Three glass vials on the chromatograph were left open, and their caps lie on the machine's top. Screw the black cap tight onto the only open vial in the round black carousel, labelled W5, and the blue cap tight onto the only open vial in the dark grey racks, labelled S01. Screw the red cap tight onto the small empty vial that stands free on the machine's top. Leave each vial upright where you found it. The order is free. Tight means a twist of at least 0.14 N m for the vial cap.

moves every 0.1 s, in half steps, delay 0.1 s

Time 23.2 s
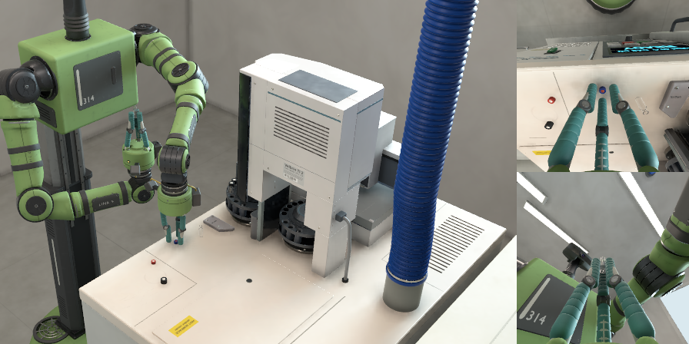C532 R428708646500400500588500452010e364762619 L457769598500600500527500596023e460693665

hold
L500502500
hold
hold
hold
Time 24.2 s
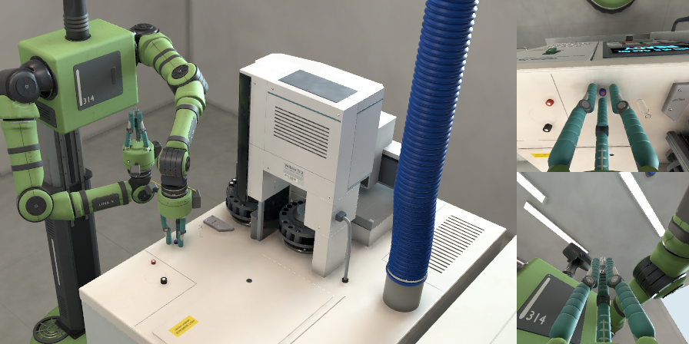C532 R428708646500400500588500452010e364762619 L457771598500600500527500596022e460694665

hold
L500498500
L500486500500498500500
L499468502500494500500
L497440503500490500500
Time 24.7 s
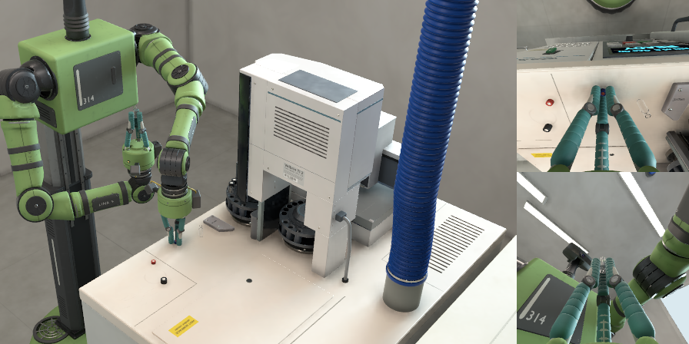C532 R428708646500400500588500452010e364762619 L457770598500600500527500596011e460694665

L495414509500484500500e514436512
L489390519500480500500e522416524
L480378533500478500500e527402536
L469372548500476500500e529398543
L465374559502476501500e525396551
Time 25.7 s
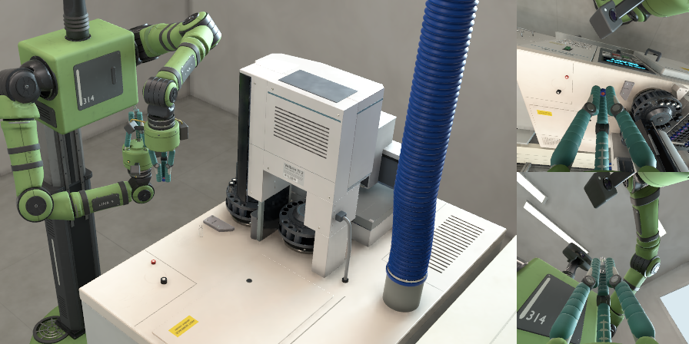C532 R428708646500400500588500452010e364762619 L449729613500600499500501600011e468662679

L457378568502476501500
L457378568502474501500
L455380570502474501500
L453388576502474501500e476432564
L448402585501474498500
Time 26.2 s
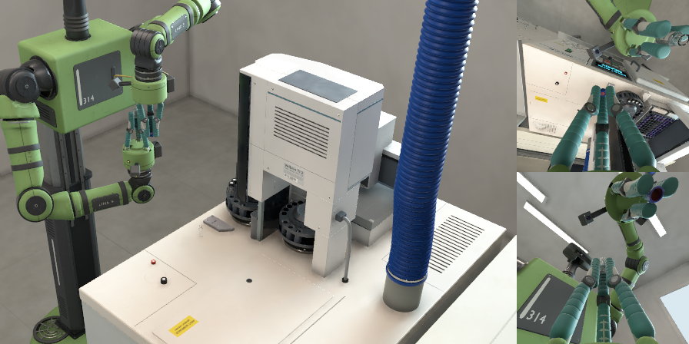C532 R428708646500400500588500452010e364761619 L440705626500600499483501598011e467646691

L445430588501476498500
L447460586501480498500
L455490570502484501500
L470508550
L484516528
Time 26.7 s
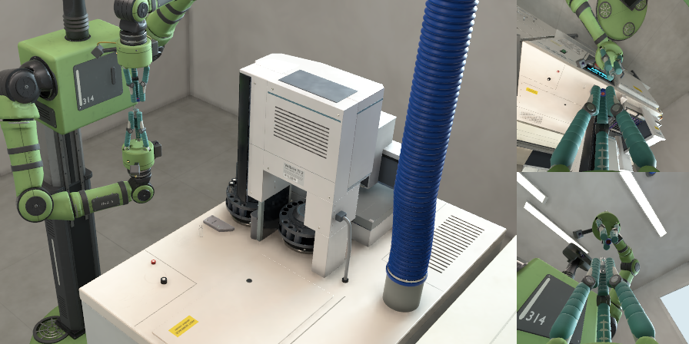C532 R428708646500400500588500452010e364762619 L430692642501600499468501595011e463636704

L492516512
L497510503
hold
hold
hold
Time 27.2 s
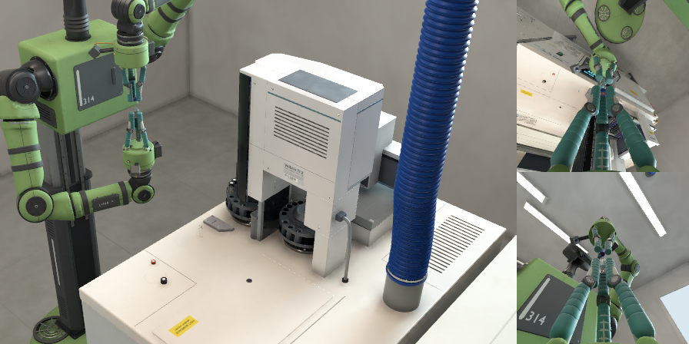C532 R428708646500400500588500452010e364762619 L428694646500600500466500594011e464635706

hold
hold
hold
L501512498
L503522500
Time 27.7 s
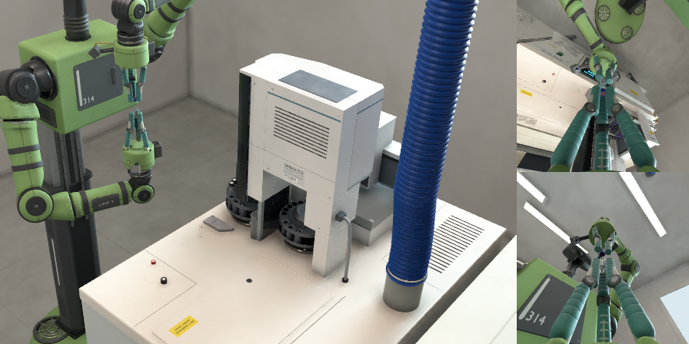C532 R428708646500400500588500452010e364762619 L428694646500600500466500594011e464635706

L503528500
L503526500
L500520500
L500514500
hold
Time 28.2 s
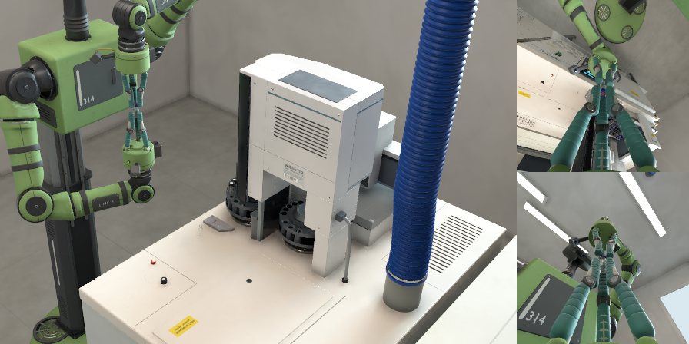C532 R428708646500400500588500452010e364762619 L429698646500600500466500594011e465636705

hold
L500508500
hold
hold
hold
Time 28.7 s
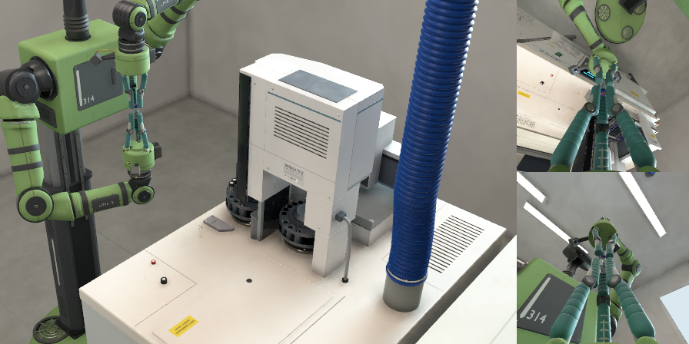C532 R428709646500400500588500452010e364762619 L429699646500600500466500594011e465637705

hold
hold
hold
hold
hold
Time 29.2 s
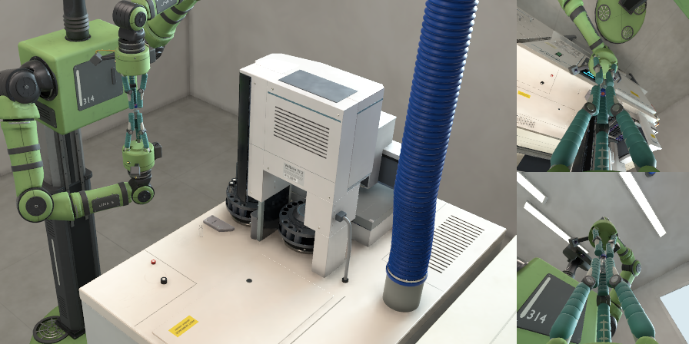C532 R428709646500400500588500452010e364762619 L429699646500600500466500594011e465637705

hold
hold
hold
hold
L502506501
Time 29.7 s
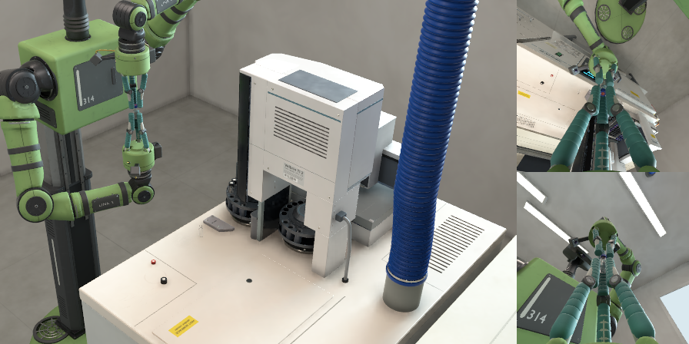C532 R428709646500400500588500452010e364762619 L429699646500600500466500594011e465637705

hold
L500508503
hold
L497508503
hold
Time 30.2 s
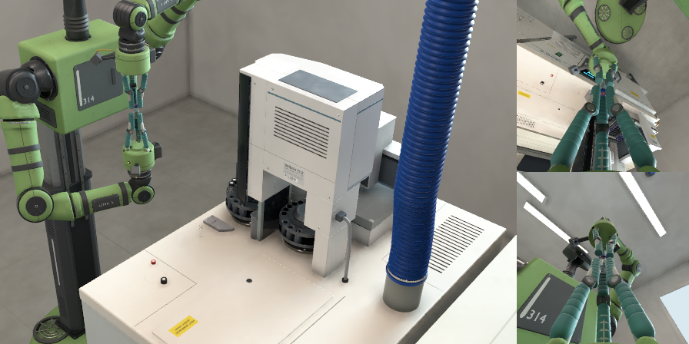C532 R428709646500400500588500452010e364762619 L429699646500600500466500594011e465637705

L497506500
hold
L498508499
hold
L501508498
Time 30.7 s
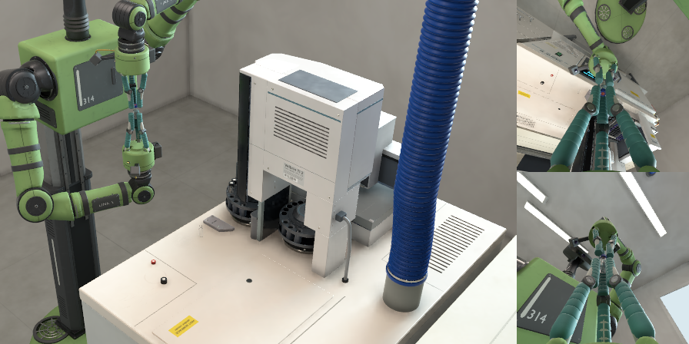C532 R428709646500400500588500452010e364762619 L428699646500600500466500594011e465637705

hold
hold
L502506501
hold
hold
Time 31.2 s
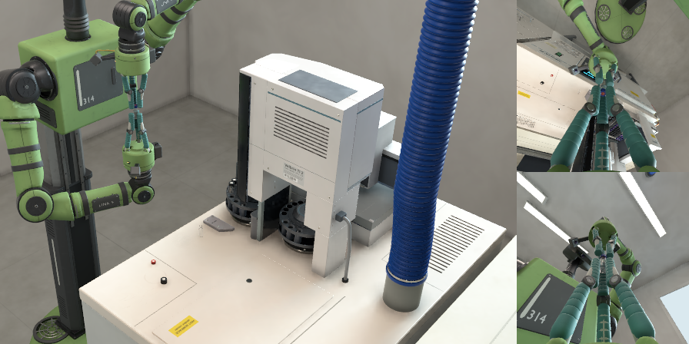C532 R428709646500400500588500452010e364762619 L429699645500600500466500594011e465637705

L499508502
hold
hold
hold
hold
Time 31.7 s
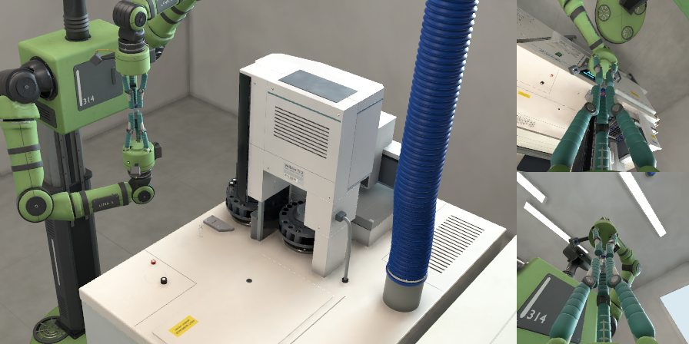C532 R428709646500400500588500452010e364762619 L429699646500600500466500594011e465637705

hold
hold
hold
hold
L500506500
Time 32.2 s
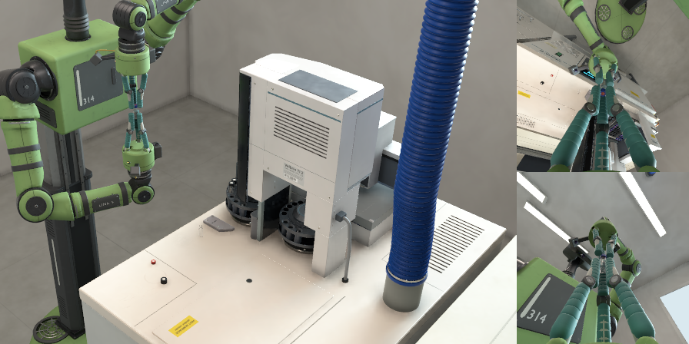C532 R428709646500400500588500452010e364762619 L429699646500600500466500594011e465637705

hold
L503506500
L503508503
hold
L502508504
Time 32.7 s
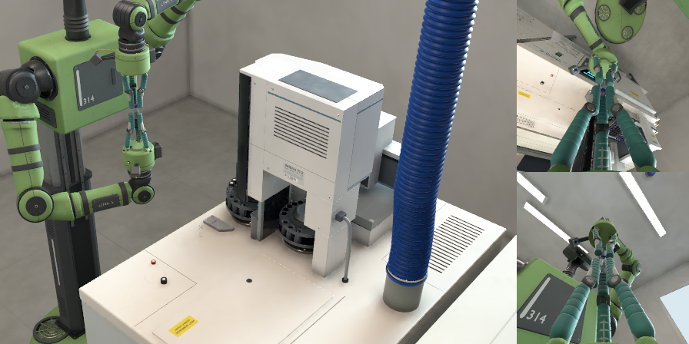C532 R428709646500400500588500452010e364762619 L429699646500600500466500594011e465637705

L499508504
L497508503
L496506502
L494506500
L496506499
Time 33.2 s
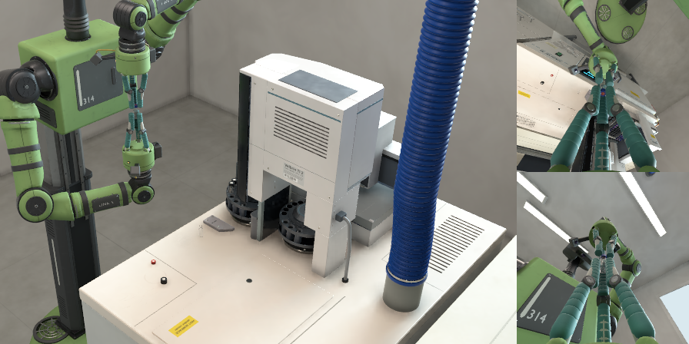C532 R428709646500400500588500452010e364762619 L429699646500600499466500594011e466637705

L497508497e493496496
L500508497
L501508496
hold
L503508500
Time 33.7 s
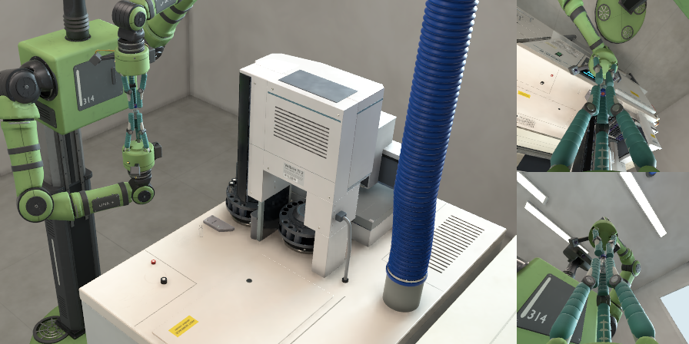C532 R428709646500400500588500452010e364762619 L428699645500600500466500594011e465636705

hold
L503508503
hold
L499506502
hold
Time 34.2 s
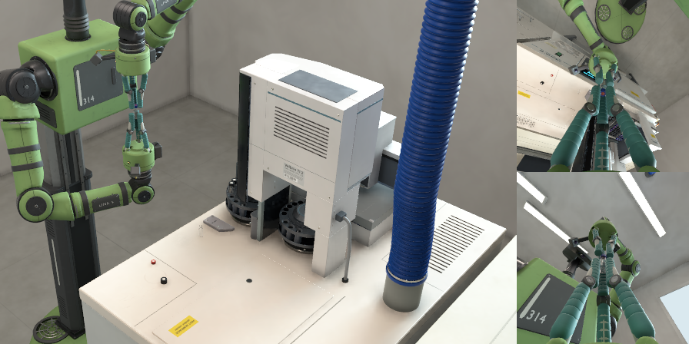C532 R428709646500400500588500452010e364762619 L429699646500600500466500594011e465636705

hold
hold
hold
hold
hold
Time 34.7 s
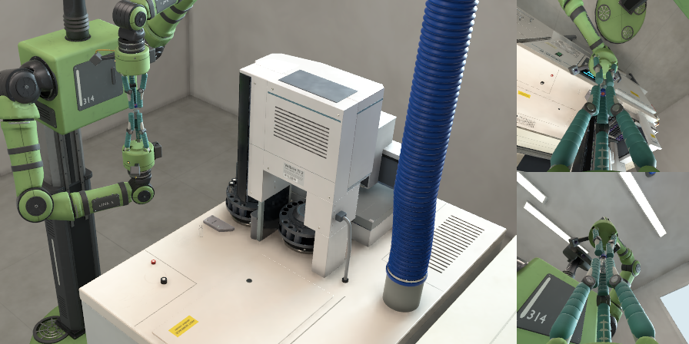C532 R428709646500400500588500452010e364762619 L429699646500600500466500594011e465636705

hold
hold
L499500502
L497494500
hold
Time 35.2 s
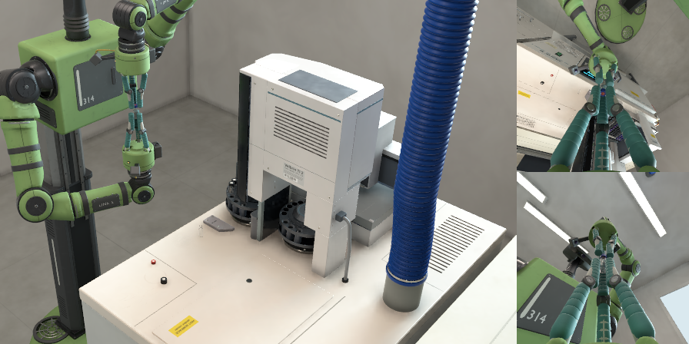C532 R428709646500400500588500452010e364762619 L429699646500600500466500594011e465636705

L497496500
hold
L500498500
hold
hold
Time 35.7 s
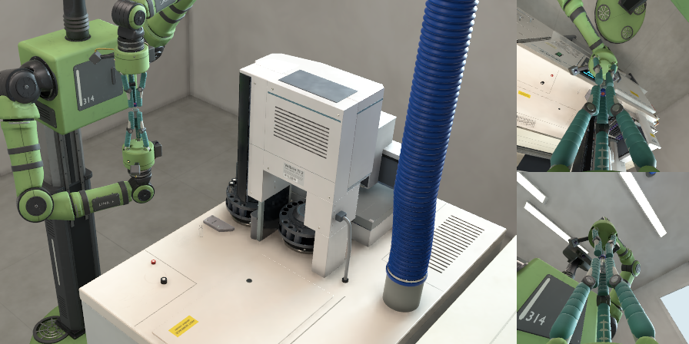C532 R428708646500400500588500452010e364762619 L428698646500600500466500594011e464636705

hold
hold
hold
hold
hold
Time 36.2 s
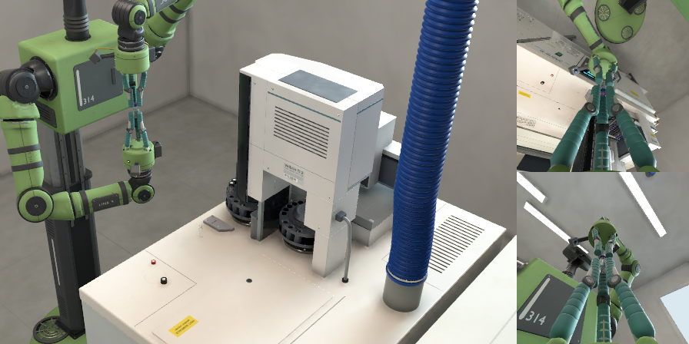C532 R428708646500400500588500452010e364762619 L428698646500600500466500594011e464636705

hold
hold
hold
hold
L500502500
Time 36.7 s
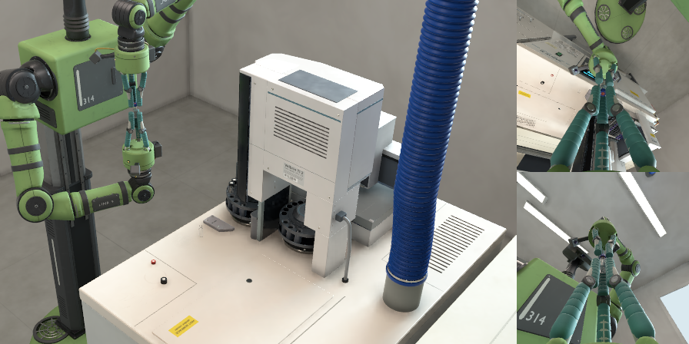C532 R428708646500400500588500452010e364762619 L428698646500600500466500594011e464636705

L500504500
L500508500
L500508500
L500510500
L499510502
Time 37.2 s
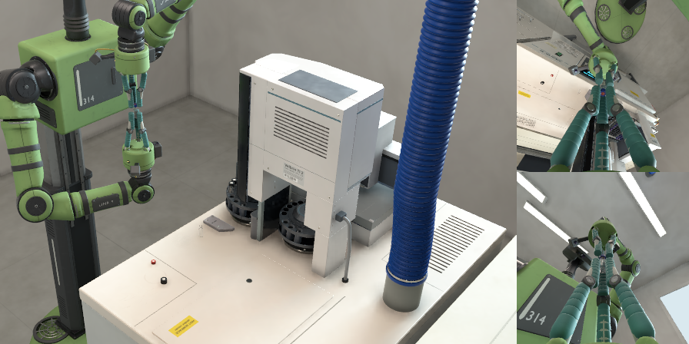C532 R428708646500400500588500452010e364762619 L428698646500600500466500594011e465636705

L499510502
hold
hold
hold
hold
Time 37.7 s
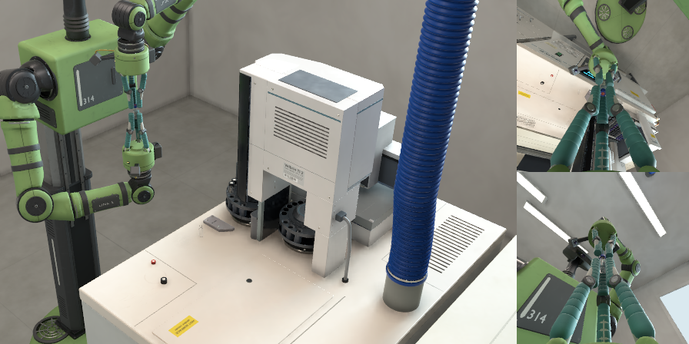C532 R428709646500400500588500452010e364762619 L428699646500600500466500594011e465636705

hold
hold
hold
hold
L502500501
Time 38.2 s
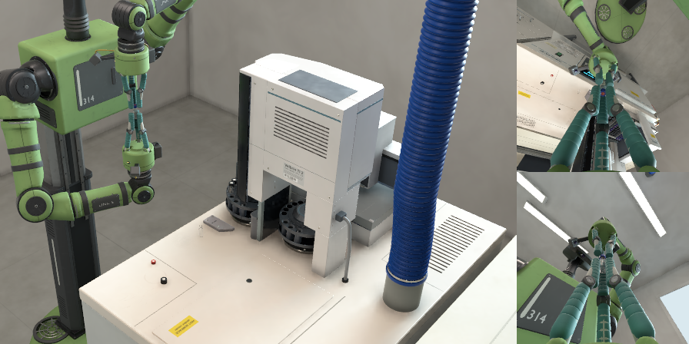C532 R428709646500400500588500452010e364762619 L428699646500600500466500594011e465636705

L502496501
L502494501
hold
hold
hold
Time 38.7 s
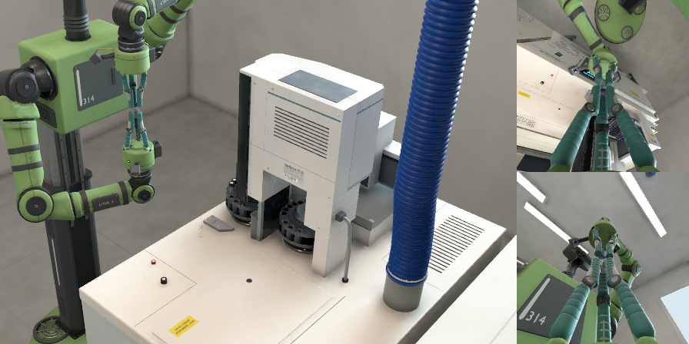C532 R428708646500400500588500452010e364762619 L428698646500600500466500594011e465636705

hold
hold
hold
hold
hold
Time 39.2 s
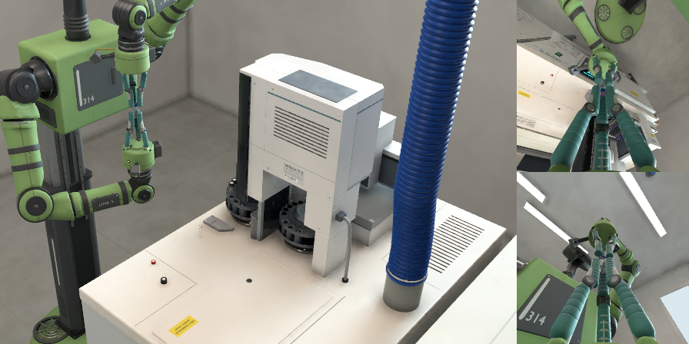C532 R428708646500400500588500452010e364762619 L428698646500600500466500594011e465636706

hold
hold
hold
hold
hold
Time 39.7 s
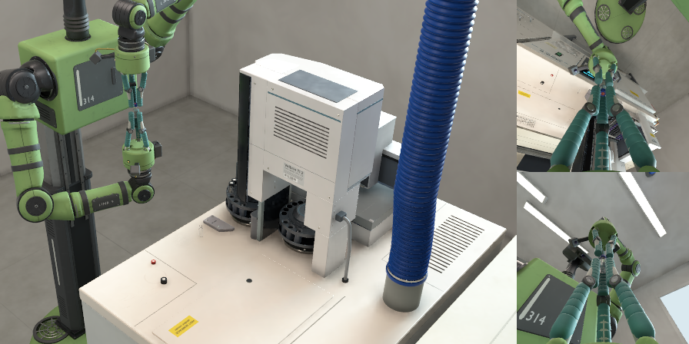C532 R428708646500400500588500452010e364762619 L428698646500600500466500594011e465636706

hold
hold
L500504500
L500508500
L499510502
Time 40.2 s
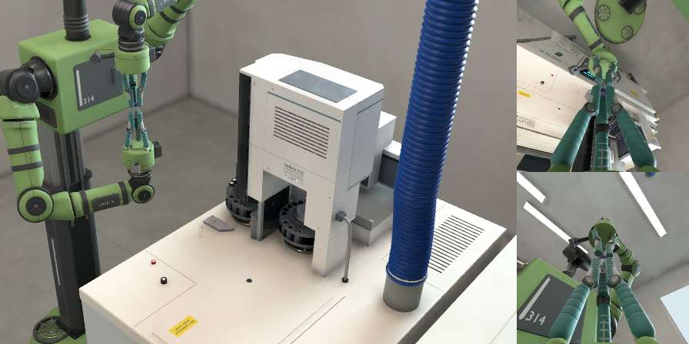C532 R428708646500400500588500452010e364762619 L428698646500600500466500594011e465636706

L499510502
hold
hold
L500504500
hold
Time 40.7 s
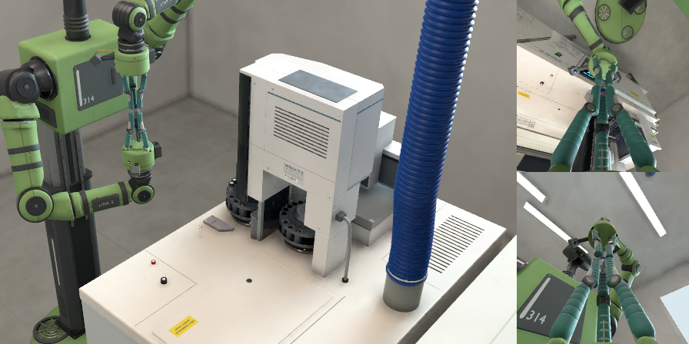C532 R428709646500400500588500452010e364762619 L428699646500600500466500594011e465636705

hold
hold
hold
hold
hold
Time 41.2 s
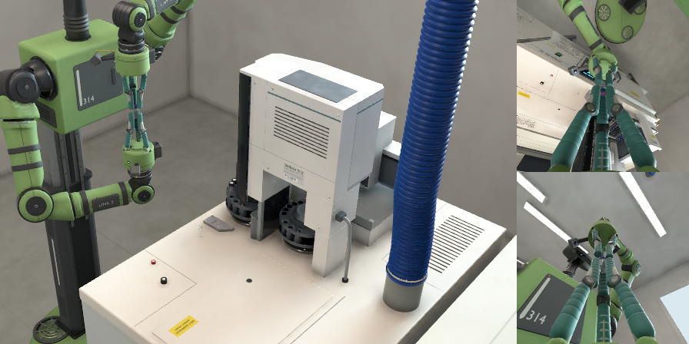C532 R428709646500400500588500452010e364762619 L428699646500600500466500594011e465636705

hold
hold
R500498500500480500500e506492487 L500504500500506500500
R500498500500456500500 L500504500500516500500
R500498500500420500500 L500504500500530500500
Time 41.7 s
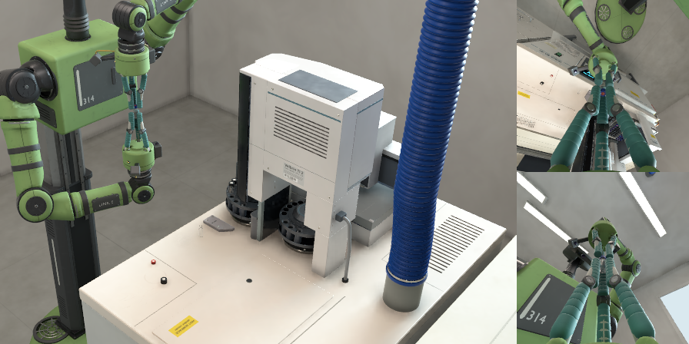C532 R428709646500400500589500453010e364762619 L428699646500600500466500594011e465636705

R500498500500394500500e524472457 L500502500500542500500
R500498500500376500500 L500502500500548500500
R500498500500368500500 L500502500500552500500
R501498498500364500500e534462455 L500502500500552500500
R501498498500364500500 L500502500500554500500
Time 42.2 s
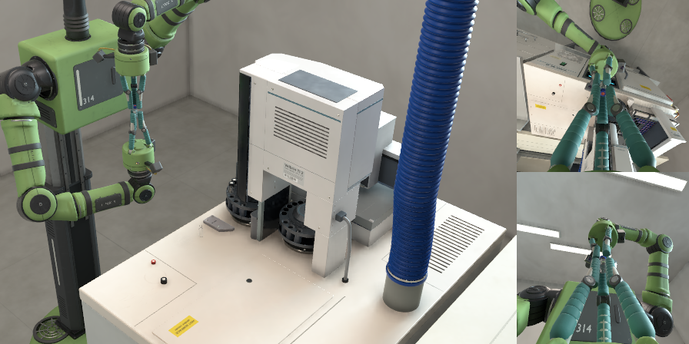C532 R428709646500400500598500519010e368757612 L428699646500600500491500600011e467639704

R501498498500364500500e537458458 L500502500500552500500
R501498498500364500500 L500502500500554500500
R500498500500362500500 L500502500500552500500e511514494
R500498500500362500500 L500502500500554500500
R500498500500362500500e523474483 L499502502500552500500
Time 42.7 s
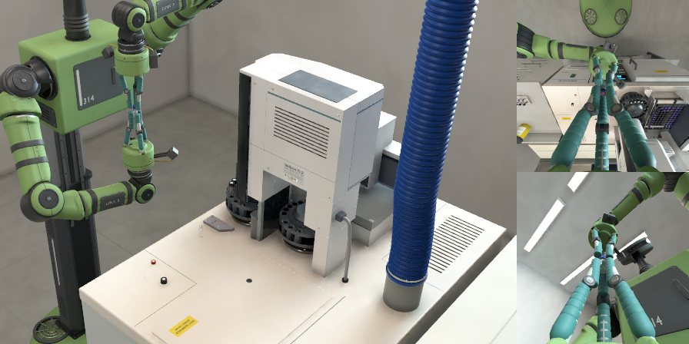C532 R428709646500400500543500590010e374749604 L428699646500600500526500597011e470642702

R500498500500364500500e511488491 L499502502500554500500
R500498500500364500500e501498498 L499502502500552500500
R500498500500364500500e504498498 L500502500500554500500
R501498498500362500500e501498498 L500502500500552500500
R501498498500362500500e500500500 L500502500502552501500
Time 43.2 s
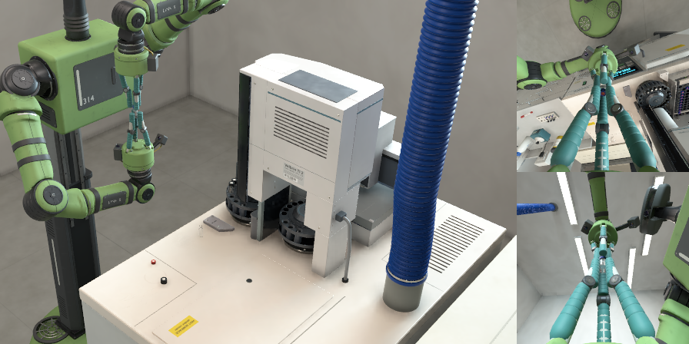C532 R428708646500400500454500589010e377746602 L428700646500600500558500581011e472645700

R503498500500362500500e500500500 L500502500500552500500
R502498501500362500500e500500500 L502502501500554500500
R500498500500362500500e503498500 L499502502500554500500
R500498500500362500500e501498498 L499502502500554500500
R500500500500362500500e501498498 L500502500500552500500
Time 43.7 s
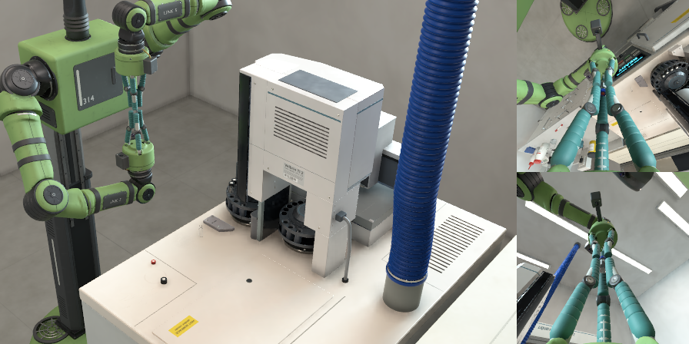C532 R428708646500400500401500516010e377746602 L428700646500600500583500556011e474649699

R500500500502364501500e499502502 L500502500500552500500
R500500500502372501500 L500502500502548501500
R500498500502382501500e499502502 L500500500500546500500
R500498500500400500500 L500500500500538500500
R500498500500420500500e497502500 L500500500500530500500
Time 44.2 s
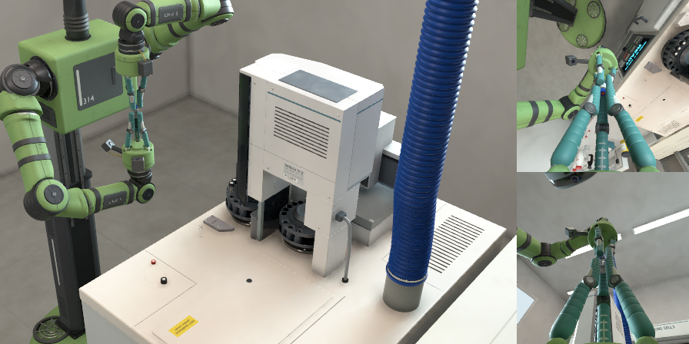C532 R428708646500400500426500433010e378746602 L428700646500600500597500525011e476652697

R500500500500446500500 L499502502500520500500
hold
hold
hold
L500500500
